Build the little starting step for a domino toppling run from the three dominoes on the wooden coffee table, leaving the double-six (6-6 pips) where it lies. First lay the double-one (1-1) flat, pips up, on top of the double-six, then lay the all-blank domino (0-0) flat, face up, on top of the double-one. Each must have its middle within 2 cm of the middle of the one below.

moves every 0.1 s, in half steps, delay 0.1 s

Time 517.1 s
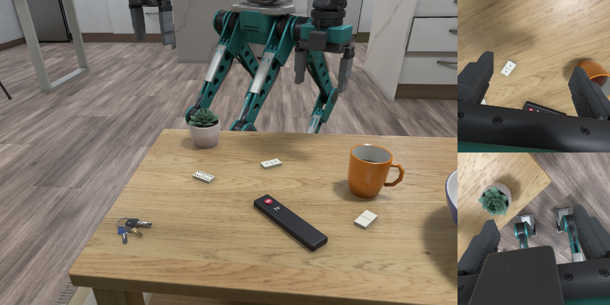C529 R452542462500600500424500565094e424485530 L550563433500600500576500435094e615497466

hold
R500506500 L500506500
R500520500e500518500 L500520500e500518500
R500534500e500536500 L500534500e500534500
R500538500e500540500 L500538500e500540500
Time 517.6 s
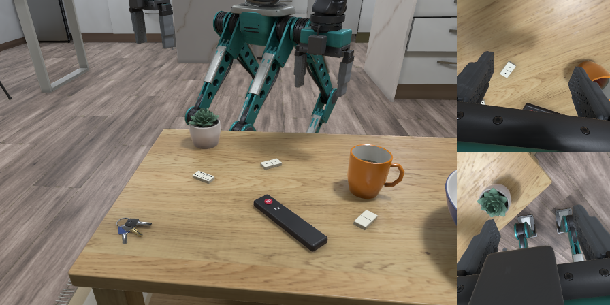C529 R452548462500600500424500565094e424490530 L550569433500600500576500435094e615501466

R500530500e500534500 L500530500e502534500
R500518500e500520500 L500518500e502520498
hold
hold
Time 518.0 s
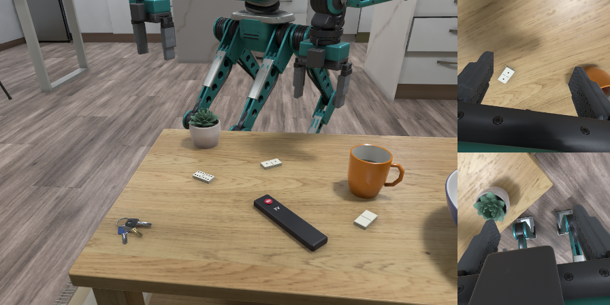C529 R452551462500600500424500565094e424494530 L550572433500600500576500435094e615506466

hold
hold
L493502495498506502460
L484504491494514503460
L473506487493522505460
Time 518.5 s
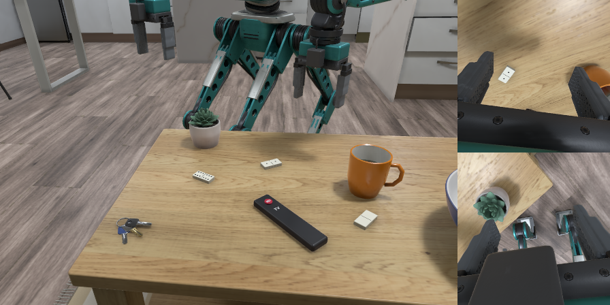C529 R452551462500600500424500565094e424494530 L548573432499600498573500431086e614507465

L466508484493528507461
L457512480494532509500
L451518479494532509500
L455520480494530509500
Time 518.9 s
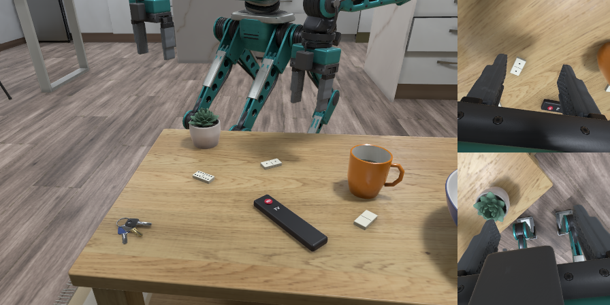C529 R452551462500600500424500565094e424494530 L539575428492600495555500416050e609511464

L462520483494528509500
L471518485496522509500
L478518490497514507500
L485514495
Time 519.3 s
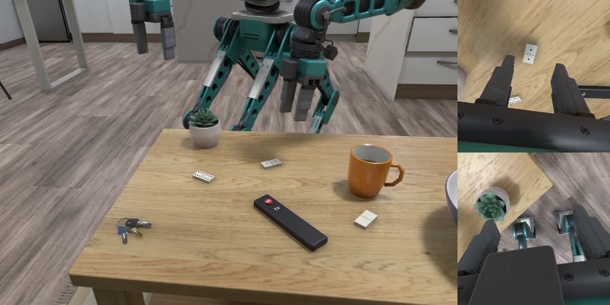C529 R452551462500600500424500565094e424494530 L533579425485599493541500409047e605515463

L491510498500502500500
L495504497
hold
hold
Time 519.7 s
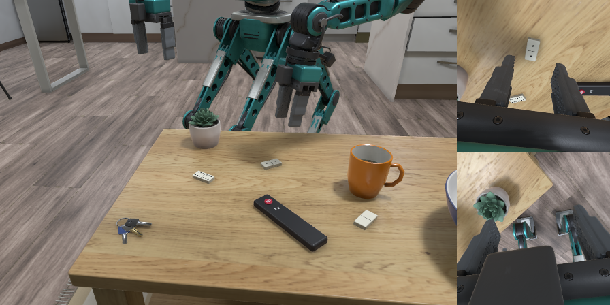C529 R452551462500600500424500565094e424494530 L531581424484599494539500408047e604516463

L487504494
L471510489
L465530487
L465552487
